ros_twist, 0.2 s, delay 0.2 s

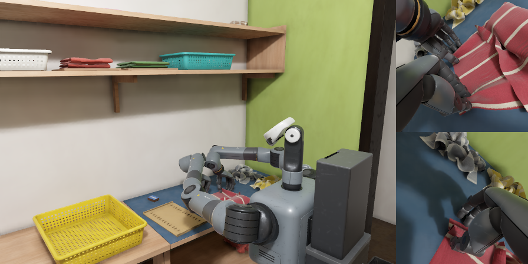R 621 -307 17, 0 0 -100, -8 -100 0, 33, tips 17 22 124, 26 76 125, 6 68 125, -14 67 121. L 639 -168 26, 4 -1 -100, 6 100 -1, 0, tips 15 -32 126, 23 -46 123, 6 -47 125, -13 -48 121. Base. Camera -389 834 663, 72 -67 -20, -68 -73 -2

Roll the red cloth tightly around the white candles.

right_twist: {linear: {x: 0.002, y: 0.014, z: -0.004}, angular: {x: 0.00, y: 0.00, z: 0.00}}
right_gripper: {position: 0.020}
right_thumb: {thumb_x: 0.000, thumb_y: 0.009, thumb_z: 0.001}
right_index: {index_x: 0.000, index_y: -0.011, index_z: -0.002}
right_middle: {middle_x: 0.000, middle_y: -0.016, middle_z: 0.000}
right_ring: {ring_x: 0.001, ring_y: -0.021, ring_z: 0.000}
left_twist: {linear: {x: 0.000, y: 0.000, z: 0.000}, angular: {x: 0.00, y: 0.00, z: 0.00}}
left_gripper: {position: 0.000}
left_thumb: {thumb_x: 0.000, thumb_y: 0.000, thumb_z: 0.000}
left_index: {index_x: 0.000, index_y: 0.000, index_z: 0.000}
left_middle: {middle_x: 0.000, middle_y: 0.000, middle_z: 0.000}
left_ring: {ring_x: 0.000, ring_y: 0.000, ring_z: 0.000}
cmd_vel: {linear: {x: 0.000, y: 0.000}, angular: {z: 0.00}}
